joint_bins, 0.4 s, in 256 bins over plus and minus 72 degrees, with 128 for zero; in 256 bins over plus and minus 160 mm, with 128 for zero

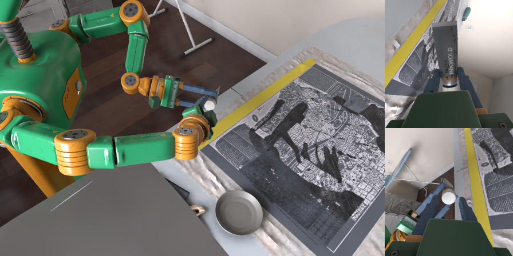R joints 113 29 -127 56 3 58 154, 507 -34 145, 21 86 -46, 44 -50 -74, 40. L joints 107 12 -119 113 -163 87 54, 515 19 119, 98 -5 -19, 19 41 89, 33. Torso joints 607. Camera 484 -574 725, -2 63 -78, 100 5 1

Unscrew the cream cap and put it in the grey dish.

125 124 129 127 129 124 128 128 128 128 128 128 128 128 128 97 128
